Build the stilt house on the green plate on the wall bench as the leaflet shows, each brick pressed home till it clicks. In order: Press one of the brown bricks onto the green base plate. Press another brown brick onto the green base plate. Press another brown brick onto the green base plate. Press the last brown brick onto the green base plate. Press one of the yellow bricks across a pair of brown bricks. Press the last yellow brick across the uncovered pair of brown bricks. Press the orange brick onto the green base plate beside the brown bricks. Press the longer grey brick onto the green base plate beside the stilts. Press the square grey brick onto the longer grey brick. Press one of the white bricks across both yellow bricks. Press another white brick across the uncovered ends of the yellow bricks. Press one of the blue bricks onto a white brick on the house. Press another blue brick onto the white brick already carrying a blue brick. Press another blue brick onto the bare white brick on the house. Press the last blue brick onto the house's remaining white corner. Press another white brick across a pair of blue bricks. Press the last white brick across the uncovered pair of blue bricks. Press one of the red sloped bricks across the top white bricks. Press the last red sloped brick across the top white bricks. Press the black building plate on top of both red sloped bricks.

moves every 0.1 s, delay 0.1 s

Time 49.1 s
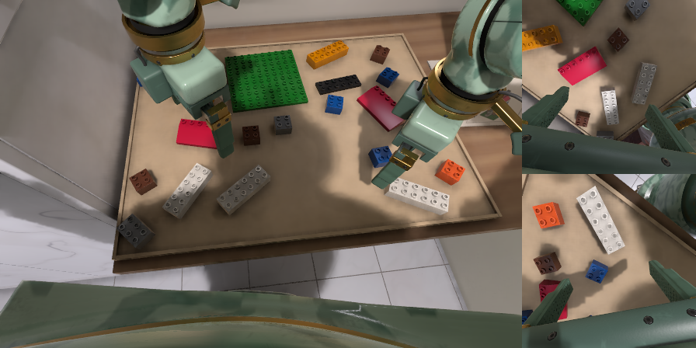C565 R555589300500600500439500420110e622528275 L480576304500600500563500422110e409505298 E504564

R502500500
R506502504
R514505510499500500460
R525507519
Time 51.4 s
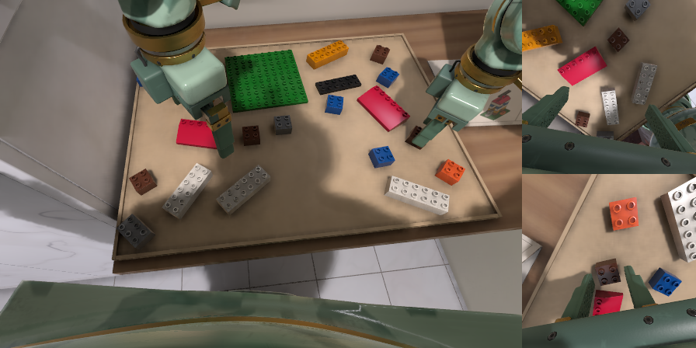C565 R576599318500600500440500420044e628536268 L480576304500600500563500422110e409505298 E504564

R500506499500499500460
R500502499500499500460
R500500500500500500460
R500500500501500500490
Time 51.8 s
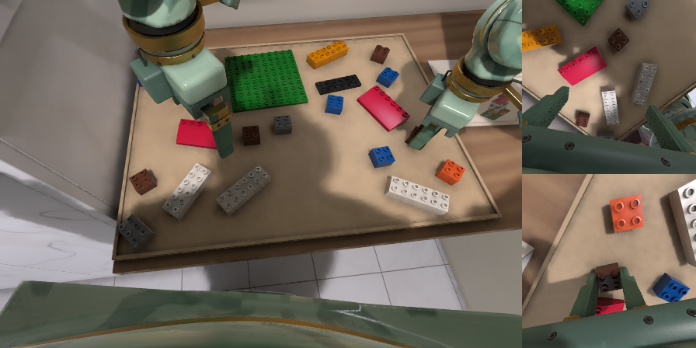C565 R576602318500600500441500419031e628537268 L480576304500600500563500422110e409505298 E504564

R499497500501500500490
R494485502500498500490
R486472507500495500500
R473469514500489500500
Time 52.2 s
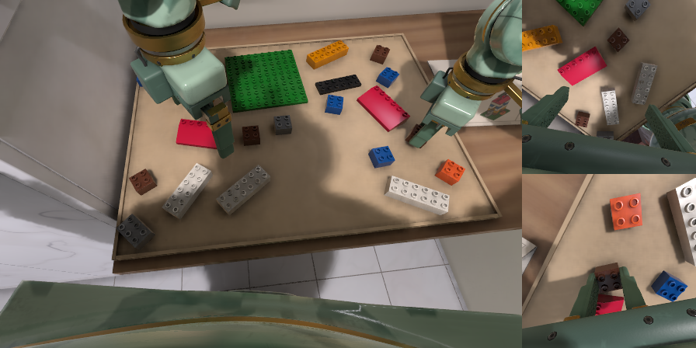C565 R574597319500600500442500418030e626534270 L480576304500600500563500422110e409505298 E504564

R462474520500485500500
R454483524500482500500
R450491526500480500500
R448498526500479500500
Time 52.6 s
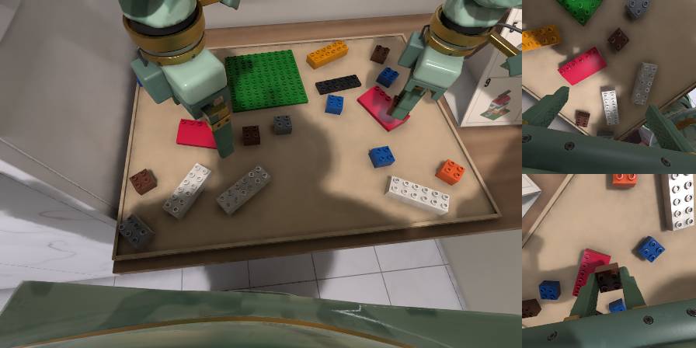C565 R559588327500600500460500408030e617531282 L480576304500600500563500422110e409505298 E504564

R448503526501479500500
R448508527501479501500
R449511527501480501500
R452513524501481500500
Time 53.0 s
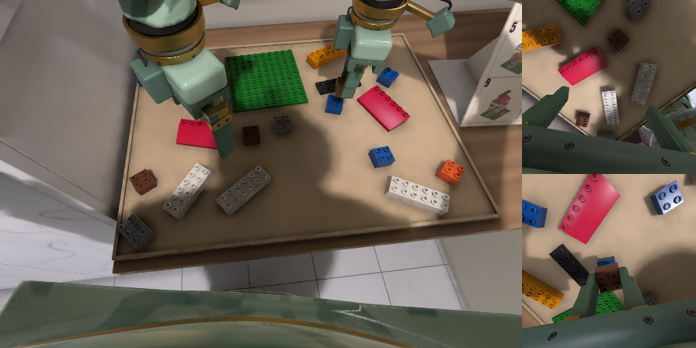C565 R534590340500600499495499400030e590535299 L480576304500600500563500422110e409505298 E504564

R457515521501483500500
R469515516501488501500
R482512510501493501500
R493507504501496500500 L501499499
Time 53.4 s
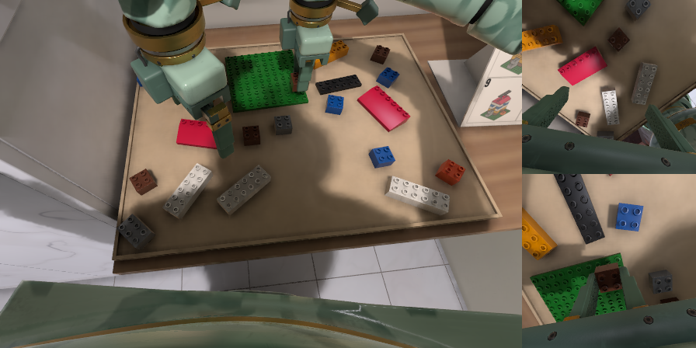C565 R517596348500600499516499401030e574540303 L480576304500600500563500422110e409505298 E504564

hold
hold
hold
R500500500
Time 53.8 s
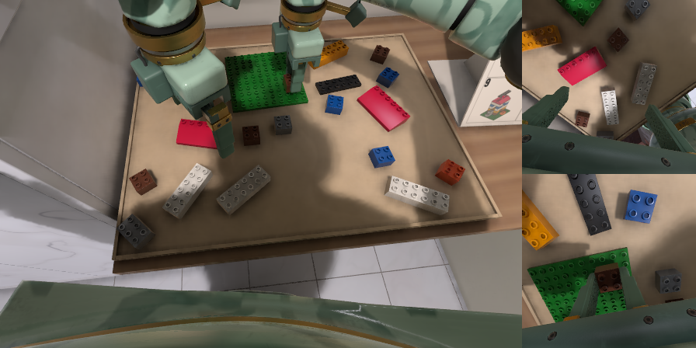C565 R516597348500600500519500402030e573541303 L480576304500600500563500422110e409505298 E504564

hold
R500501499500501500500
R499503497
R499505497500501500500
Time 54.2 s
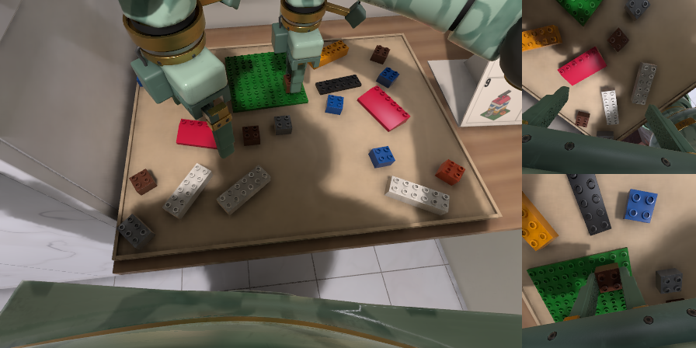C565 R516597348500600500518500402030e573541303 L480576304500600500563500422110e409505298 E504564

R499505499
R500504500
R500504499
R500507499
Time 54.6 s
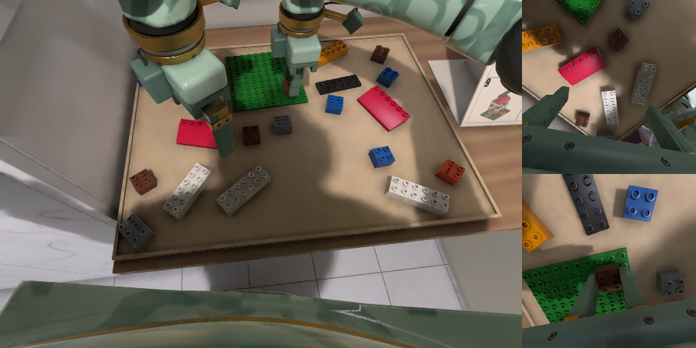C565 R516599348500600500517500402030e573542303 L480576304500600500563500422110e409505298 E504564

R500510499499500500500
R500510499
hold
hold
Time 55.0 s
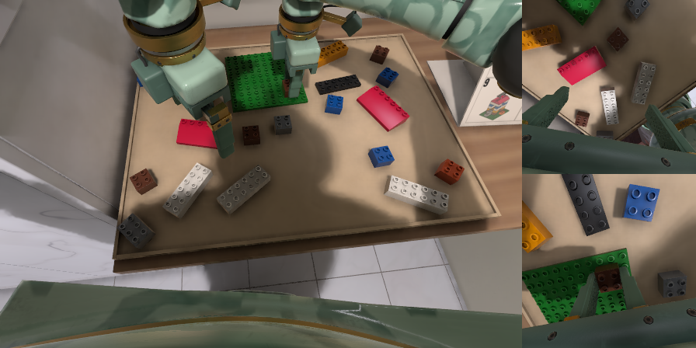C564 R516600348500600500517500402030e573543304 L480576305500600500563500422110e409505299 E504564

R500504499
R500500499500501500513
hold
R500499499500500500500
hold
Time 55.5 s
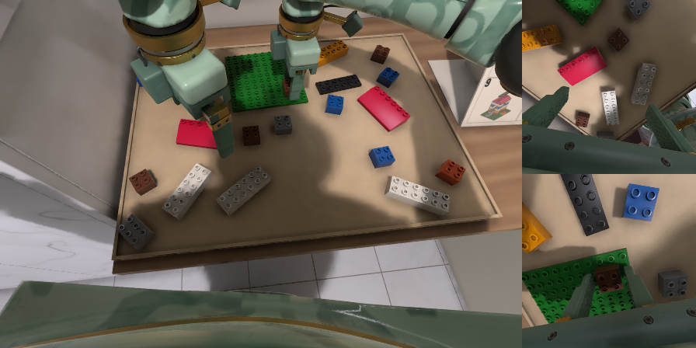C565 R516600348500600500517500401043e573542303 L480576304500600500563500422110e409504298 E504564

R500497500
R502489501500499500500
R505480502500498499500
R515477506501493498500
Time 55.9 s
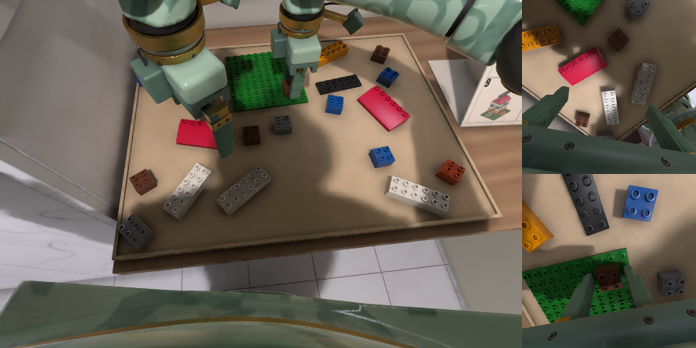C565 R516597348501600500518500402043e574540303 L480576304500600500563500422110e409504298 E504564

R526481512501487497500
R539487519501482495500
R548493523502478494500
R552498525503476494500
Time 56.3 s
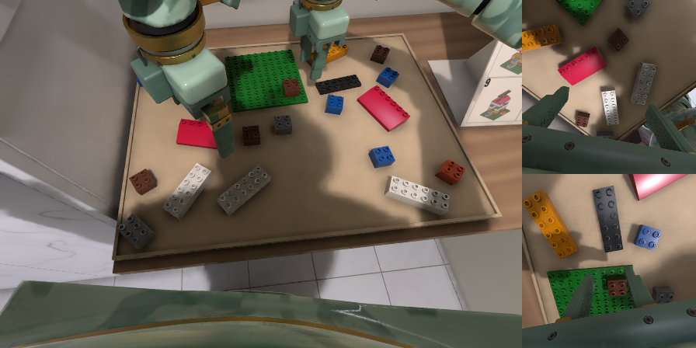C565 R530590355506600503539500408043e580538302 L480576304500600500563500422110e409505298 E504564

R552501526503475495500
R552503526504474495500
R552505526505474495500
R549506525505476495500
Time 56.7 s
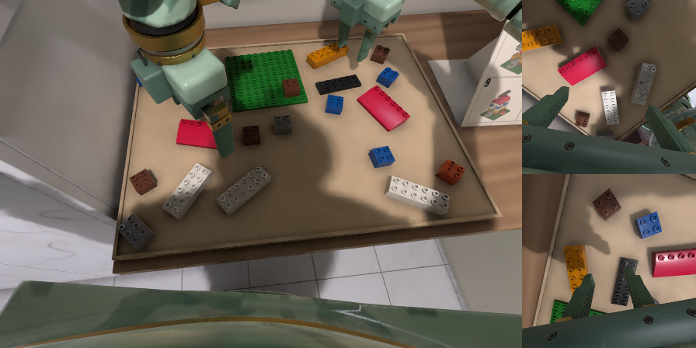C565 R552590366511599511571500429043e588542299 L480576304500600500563500422110e409505298 E504564

R542507522505480496500e515506494
R530506516504485497500
R518504510503490499500
R508501504
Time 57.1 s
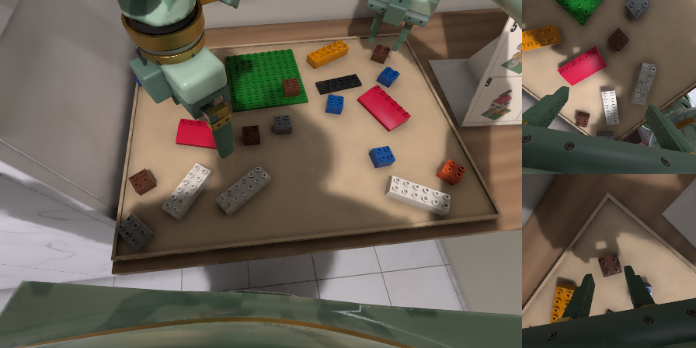C565 R568593374512597519586500449043e592544298 L480576304500600500563500422110e409504298 E504564

hold
R500500500
hold
R499500499
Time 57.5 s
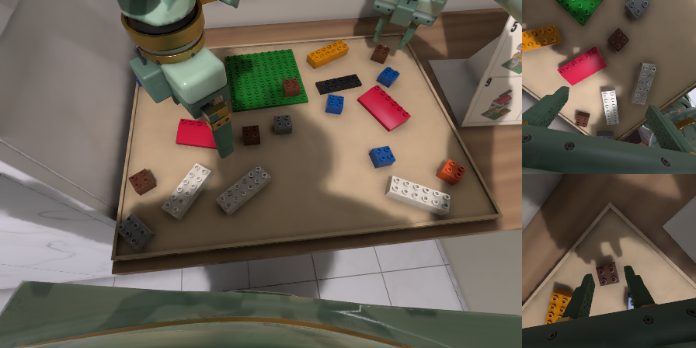C565 R570593376511597521588500453043e593544297 L480576304500600500563500422110e409504298 E504564

R498504499
R497509500500500499500
R498513500
R499514499
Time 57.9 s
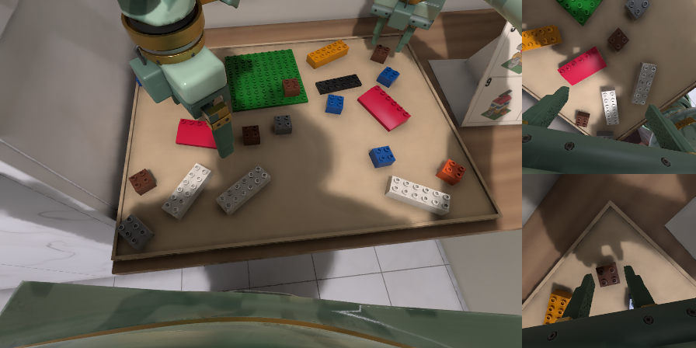C565 R569596376512597521588500453043e592546297 L480576304500600500563500422110e409504298 E504564

R500511499
R500506500500500500460
R500502500500500500460
R500500499500500500469
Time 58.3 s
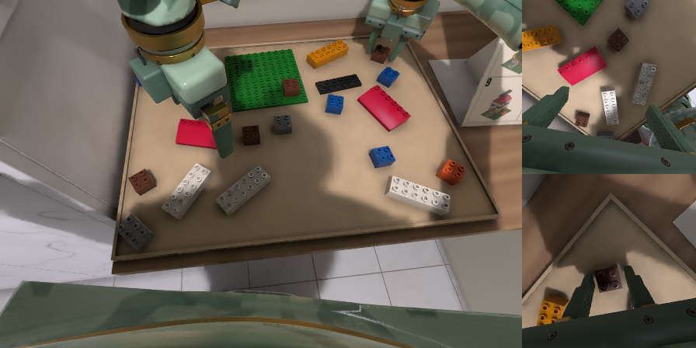C565 R569600376512597521588500453032e591548297 L480576304500600500563500422110e409504298 E504564

R500500499
R499498499501499500500
R493487498501497500500
R484476496500495500500
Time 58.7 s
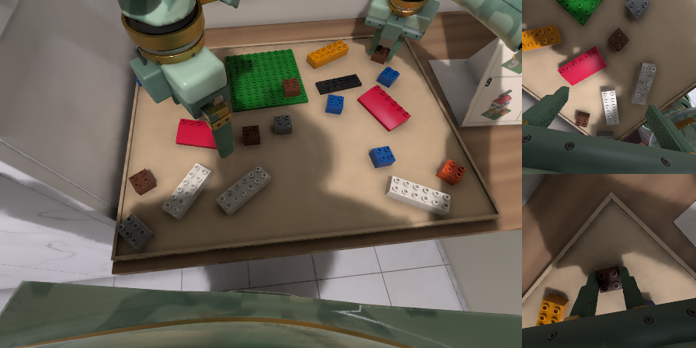C565 R568600376512597522589500454030e592547297 L480576304500600500563500422110e409504298 E504564

R469472493499490500500
R455476491499485500500
R446484489500482500500
R440493488500480501500
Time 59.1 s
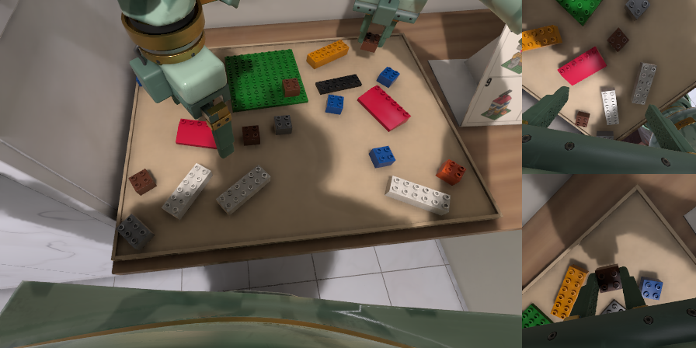C565 R556590373509597523594499467030e590544299 L480576304500600500563500422110e409504298 E504564

R439500487500479501500
R440506487500480500500e473503507
R444510488500481500500
R451512489500483501500
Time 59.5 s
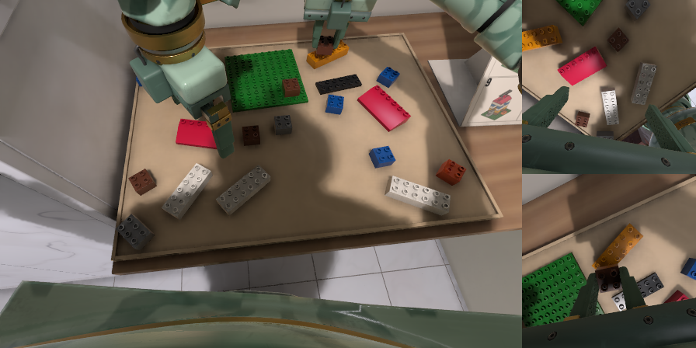C565 R527590367501597525600499501030e576545302 L480576304500600500563500422110e409504298 E504564

R464514491500488501500
R478512495500493500500
R490507497500496500500
hold
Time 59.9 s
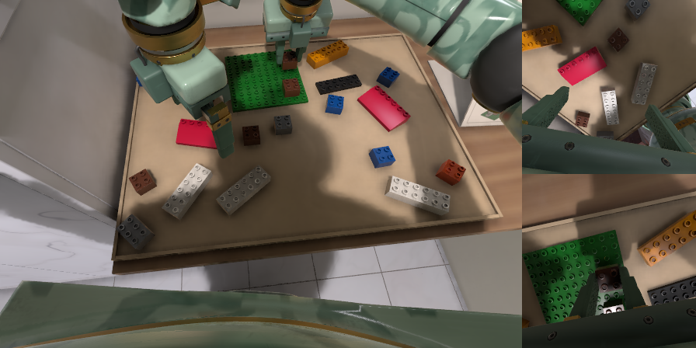C565 R514595364497597524599499516030e570548303 L480576304500600500563500422110e409504298 E504564

hold
hold
hold
hold
hold
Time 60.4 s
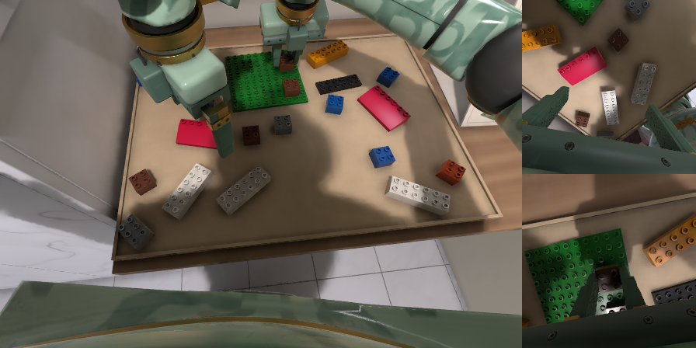C565 R513596364496597524598500517030e570549303 L480576304500600500563500422110e409504298 E504564

R501499500
hold
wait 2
R499502500
R499504501
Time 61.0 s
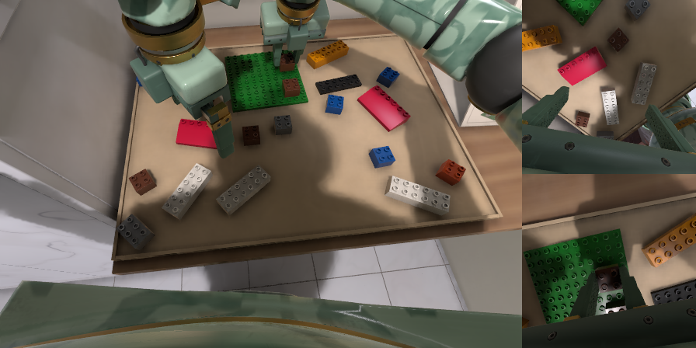C565 R513596364496597524598500517030e570549303 L480576304500600500563500422110e409504298 E504564

R499504500
R499504500
R500505499
R500506499
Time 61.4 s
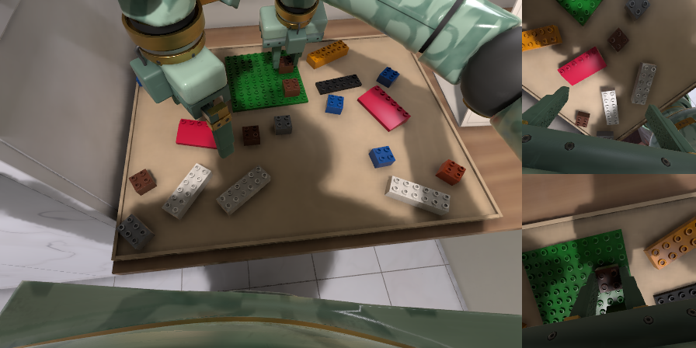C565 R513598364496597524598499517030e569550303 L480576304500600500563500422110e409504298 E504564

R500509499499500500500
R500512499498500500500
hold
R500510499
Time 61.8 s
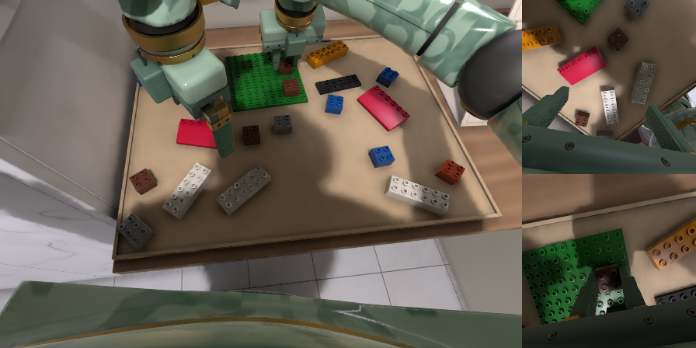C564 R513599365496597524598499517030e569551303 L480576304500600500563500422110e409505298 E504564

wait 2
R500505499499500500500
R500500499499500500513
hold
R500499499500500500500
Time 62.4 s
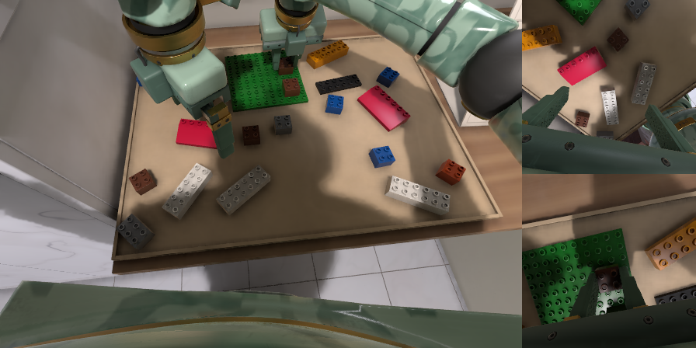C565 R513599364496597524598500517030e569550302 L480576304500600500563500422110e409504298 E504564

hold
hold
hold
R500497498
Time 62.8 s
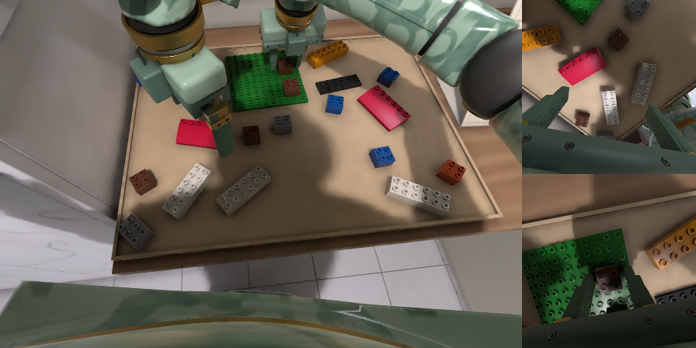C565 R513599364496597524598500517043e569550302 L480576304500600500563500422110e409504298 E504564

R502483493
R506469486
R511467472
R515470459
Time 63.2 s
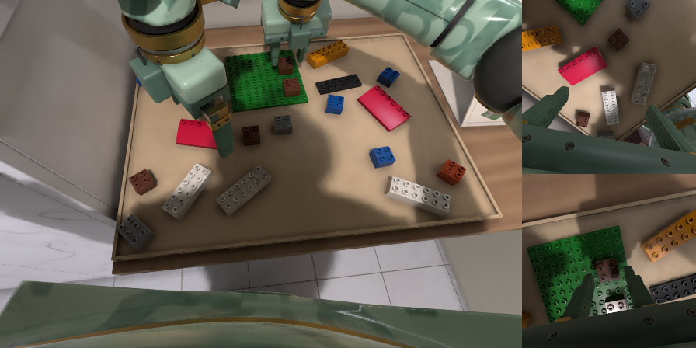C565 R514592361496597524598500517043e573547302 L480576304500600500563500422110e409504298 E504564

R518474450
R519478447499500500500
R519482448
R517486453
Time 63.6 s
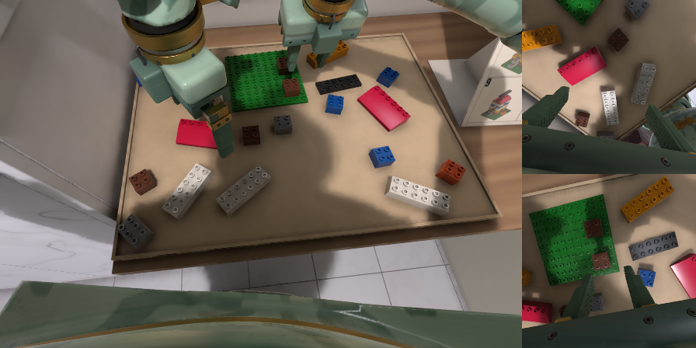C565 R521581341496597525598500518043e590540299 L480576304500600500563500422110e409504298 E504564

R513489465
R508492479
R503496490
R501499496
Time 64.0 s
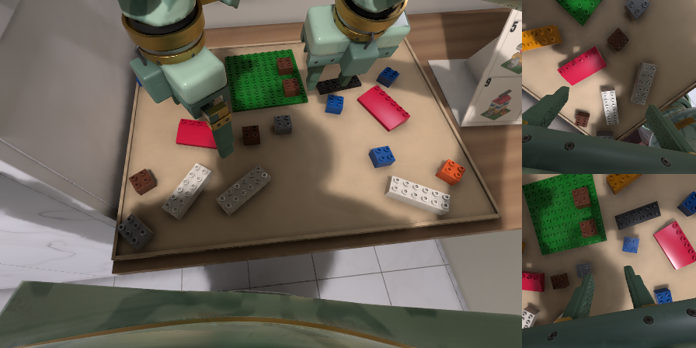C565 R527576326496597525598500517043e599534295 L480576304500600500563500422110e409504298 E504564

hold
hold
hold
B500495500
B500486500
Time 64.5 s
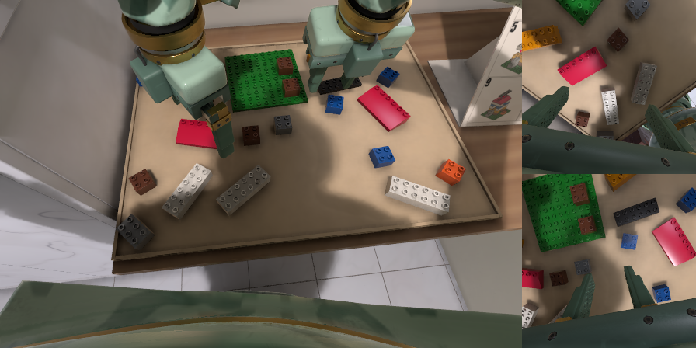C565 R527576326496597524598500517043e599534295 L480576304500600500563500422110e409504298 E504564

B501477500
B501468499
B501460499
B501452499
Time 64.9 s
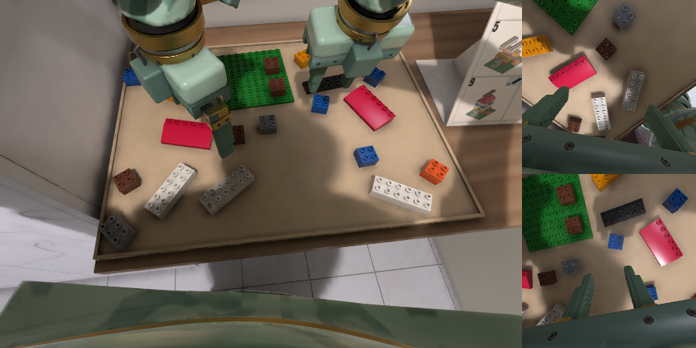C565 R527576325496597524598500517043e602534295 L480576304500600500563500422110e412504298 E504564

B501447499
B501442499
B501439499
B501437499
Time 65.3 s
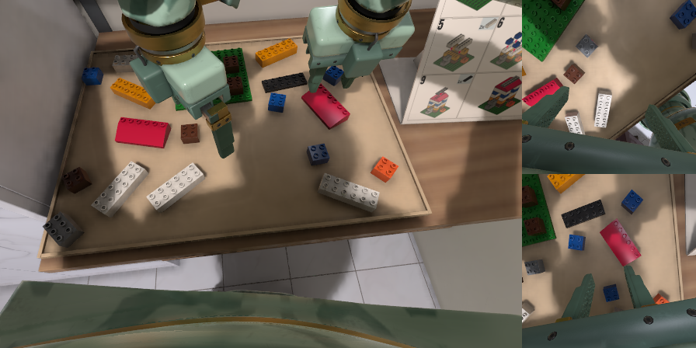C565 R527576326496597524598500517043e603534295 L480576304500600500563500422110e413504298 E504564

B501437499
B501438499
B501441499
B501446499
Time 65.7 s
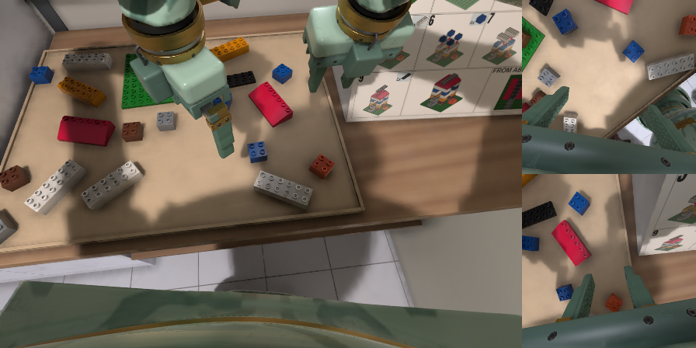C565 R527576326496597524598500517043e602534295 L480576304500600500563500422110e412504298 E504564

B501451499
B501458499
B501466499
B501475500
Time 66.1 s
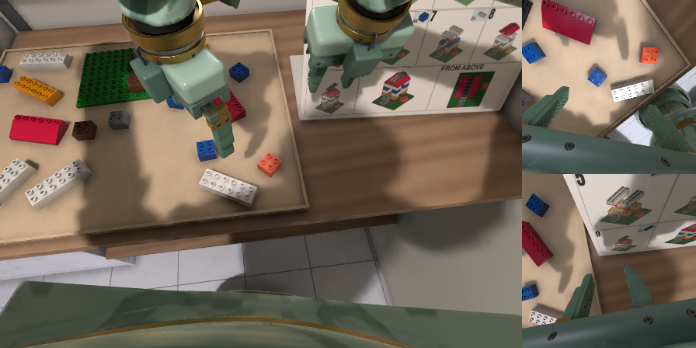C565 R527576326496597524598500518043e600534295 L480576304500600500563500422110e410504298 E504564

B500485500
B500494500
hold
hold
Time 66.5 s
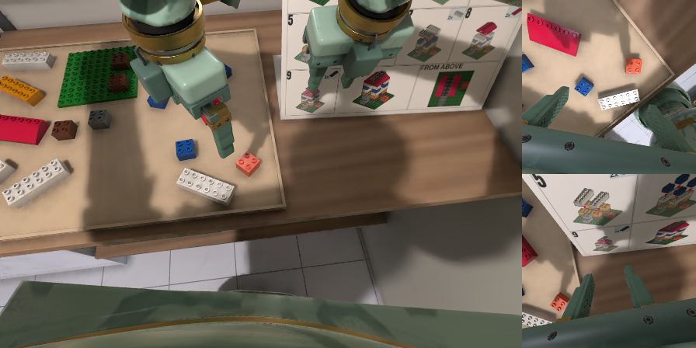C565 R527576326496597524598500518043e599534295 L480576304500600500563500422110e409504298 E504564

hold
hold
hold
hold
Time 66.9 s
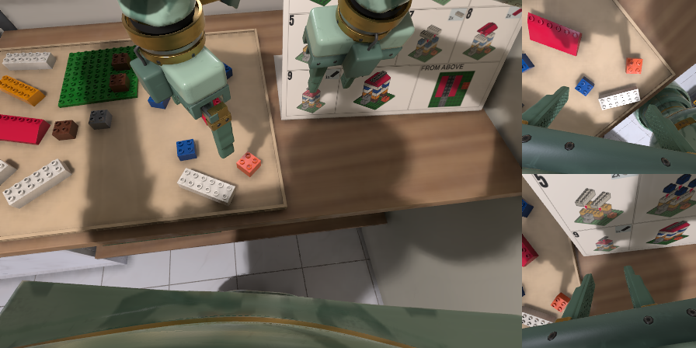C565 R527576326496597524598500517043e599534295 L480576304500600500563500422110e409504298 E504564

E509494
E532478
E561458
E582444
E581444
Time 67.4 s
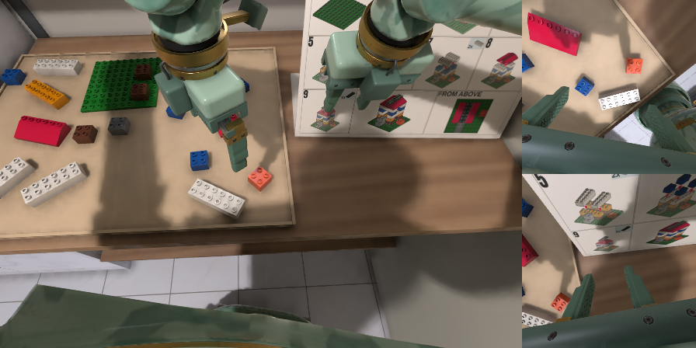C560 R537577321499597524600500506043e605535282 L488577305500600500554500416110e417506306 E510560

E558460
hold
hold
hold
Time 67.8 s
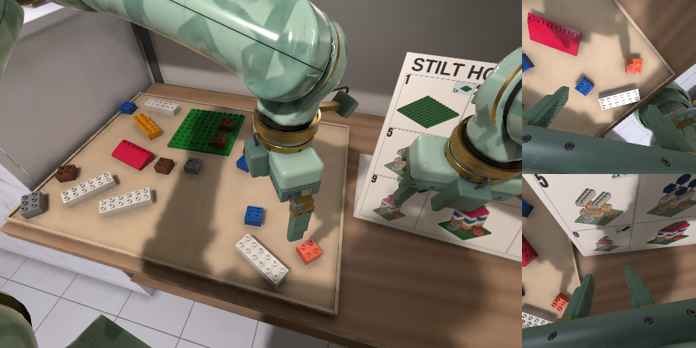C549 R561581304506597524597500478043e615539248 L509581303500600500527500404110e442509325 E527548

hold
hold
hold
R504500497497500501500 L495501505500500501500
R508500495494500502500 L489503513500500502500
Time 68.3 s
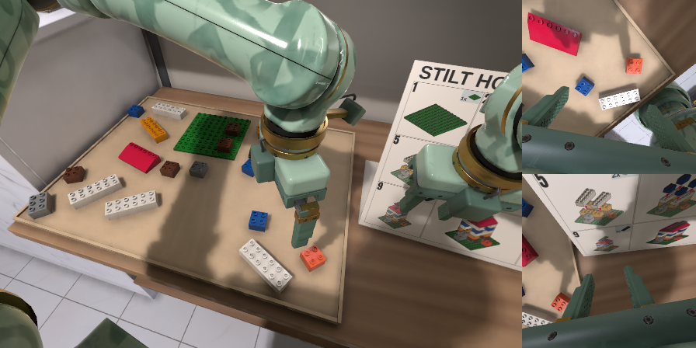C548 R562581304506597523597500477043e615539247 L509581303500600500527500404110e442510325 E527548

R515500492489500503500 L479505524499500504500
R520499490485500503500 L469505535498500506496
R517499491487500503500 L460506540498500508500
R510499494491500502500 L454507542498500509486
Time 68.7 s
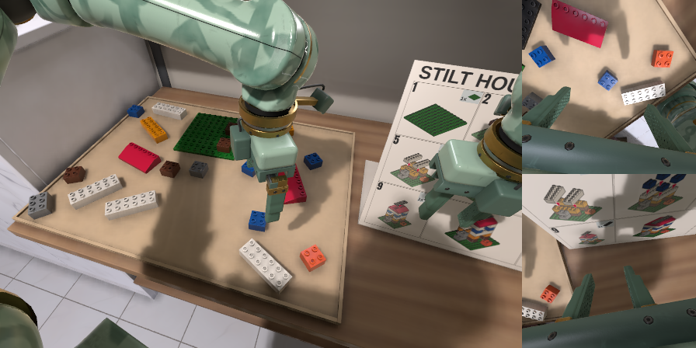C548 R569581300501600506597500477043e617537245 L499583316493600498527500404106e434513326 E527548

R505499497 L451508540498500509500
R501499499499500500500 L448508538498501509485
L445508534499501509500
L443509530499500509486
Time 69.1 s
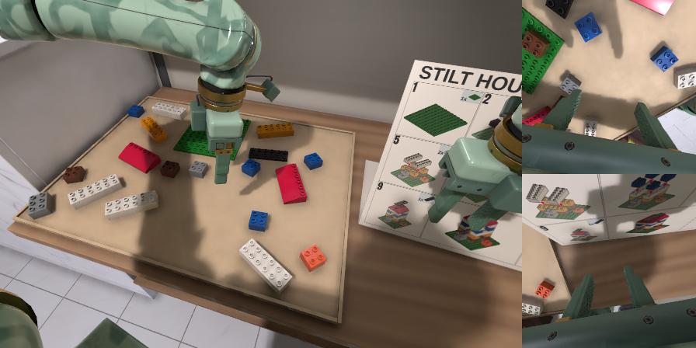C548 R571581299500600500597500477043e617536244 L477587333481598494526499403077e419518323 E527548

L441509526498500509500
L439508522498500509485
L437508517499500510500
L436508512499500510495
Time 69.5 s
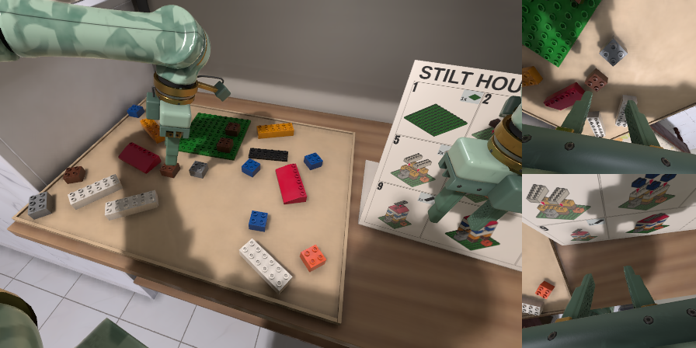C548 R571581299500600500597500477043e617536244 L451591343469594491526499403048e406523318 E527548

L436508507498500509500
L435507503498501509500
L434507499498501510500
L435506496498500510500
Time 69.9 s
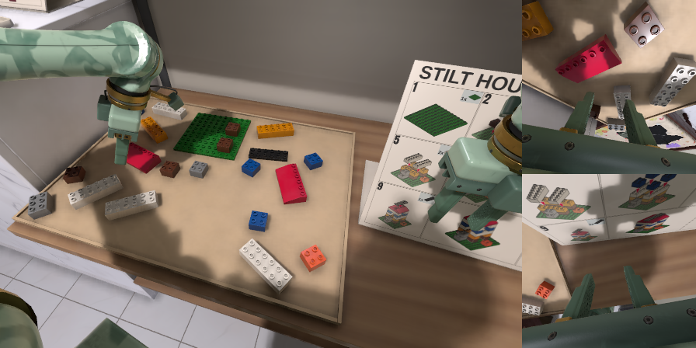C548 R571581299500600500597500477043e617536244 L423594346457589488525499403043e392530310 E527548

L440505493499500509500
L448505491499500508500
L462504492499500506500
L477503495500500504500
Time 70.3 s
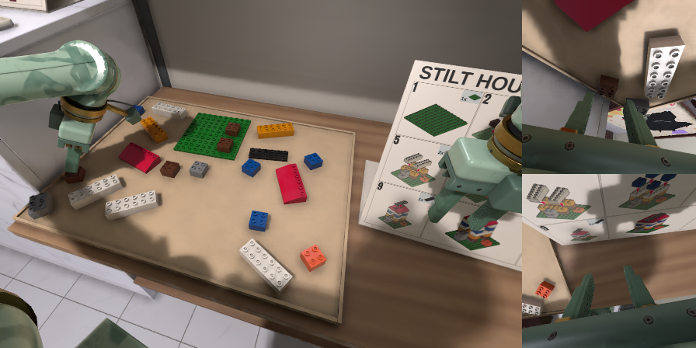C548 R571581299500600500597500477043e618536244 L399597343447583485526500403043e382538298 E527548

L489501497
hold
hold
hold
hold
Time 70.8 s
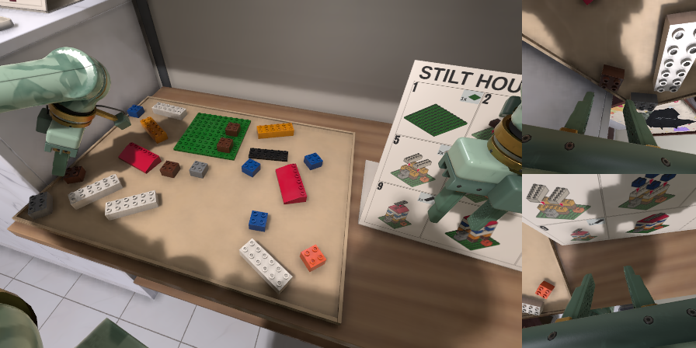C548 R571581299500600500597500477043e617536244 L395598342445582486526500403043e379541294 E527548

L500505501499502500500
L500512502499503500500
L500516502
L500517501500501500500
